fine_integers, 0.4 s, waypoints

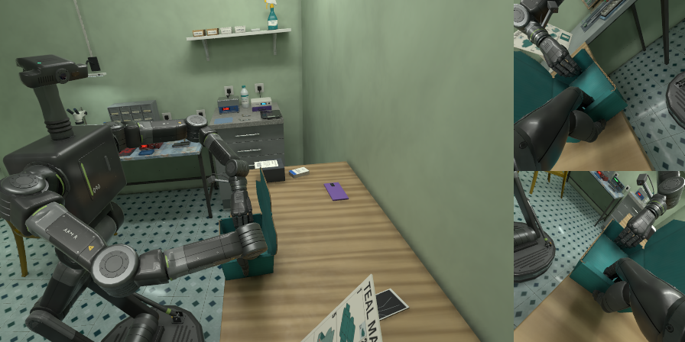R 535 -142 878, 0 0 -100, -27 96 0, 3, tips 16 42 122, 18 60 124, 5 59 124, -12 59 120, -27 60 109. L 486 85 873, 0 0 -100, -13 99 0, 3, tips 16 -41 121, 18 -59 125, 4 -59 124, -12 -59 120, -28 -58 109. Base. Camera 670 -816 1548, -10 89 -44, 99 7 -8
53473,-14191,87785,-4226,31116,-65,304,1578,4158,12166,1848,5975,12400,473,5949,12374,-1200,5907,12024,-2729,5992,10915,48580,8497,87273,-1977,31345,-11,295,1602,-4136,12133,1791,-5945,12455,443,-5916,12388,-1172,-5885,12046,-2769,-5750,10903,0,0,0

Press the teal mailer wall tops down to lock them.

53415,-14050,88479,-4168,31118,-82,0,2062,7311,10294,1956,4093,11607,472,5167,12035,-1157,5758,11967,-2737,6037,10917,48522,8503,87870,-2031,31342,13,40,1993,-7234,10343,1964,-3888,11581,482,-5079,12012,-1155,-5725,11987,-2673,-5665,10836,10,4,-1
